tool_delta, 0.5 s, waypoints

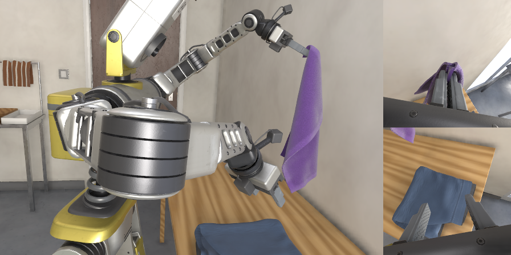R 192 307 616, 51 74 43, 65 0 -76, 60. L 368 -27 954, 80 47 -36, -41 0 -91, 4. Base. Camera 1363, 1 24 97, 100 -5 0

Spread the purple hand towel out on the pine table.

R500500500 L500500499500500500497 B500500497
